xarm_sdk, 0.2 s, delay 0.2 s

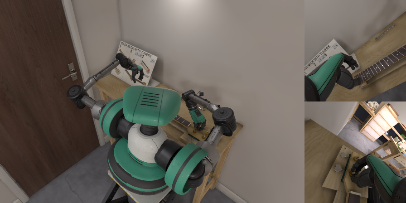R 467 -15 921, -1 1 -100, -17 -99 -1, 8, tips 14 35 124, 24 59 125, 6 57 125, -10 43 56, -22 42 51. L 417 463 1080, -1 0 -100, -100 1 1, 33, tips 15 -23 124, 23 -71 125, 6 -71 125, -10 -40 66, -21 -39 60. Base. Camera -370 -400 1890, 56 51 -65, 68 -73 0
right.set_servo_cartesian([467.3, -14.6, 921.4, -179.4, 0.8, -9.7])
right.set_gripper_position(75)
right.move_thumb(13.7, 34.8, 123.8)
right.move_index(24.3, 59.4, 124.9)
right.move_middle(5.7, 57.2, 124.8)
right.move_ring(-9.8, 42.9, 56.1)
right.move_little(-21.7, 41.8, 50.8)
left.set_servo_cartesian([416.7, 463.1, 1080.4, 179.4, 0.1, -90.5])
left.set_gripper_position(294)
left.move_thumb(14.7, -22.6, 124.4)
left.move_index(23.5, -71.1, 125.4)
left.move_middle(6.0, -70.6, 125.2)
left.move_ring(-9.6, -40.4, 66.3)
left.move_little(-21.4, -39.4, 59.8)
base.move(0.0, 0.0, 0.0)

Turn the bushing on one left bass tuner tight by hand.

right.set_servo_cartesian([467.9, -14.6, 941.5, -179.4, 0.3, 19.6])
right.set_gripper_position(107)
right.move_thumb(13.3, 33.4, 123.9)
right.move_index(24.2, 61.3, 124.7)
right.move_middle(5.8, 59.9, 124.8)
right.move_ring(-9.9, 43.1, 56.0)
right.move_little(-21.3, 41.8, 50.7)
left.set_servo_cartesian([417.3, 463.2, 1080.0, 179.4, 0.1, -90.5])
left.set_gripper_position(295)
left.move_thumb(14.6, -22.4, 124.3)
left.move_index(23.8, -71.2, 124.9)
left.move_middle(5.9, -70.7, 125.2)
left.move_ring(-9.6, -40.4, 66.5)
left.move_little(-21.1, -39.5, 59.6)
base.move(0.1, -0.1, 0.0)
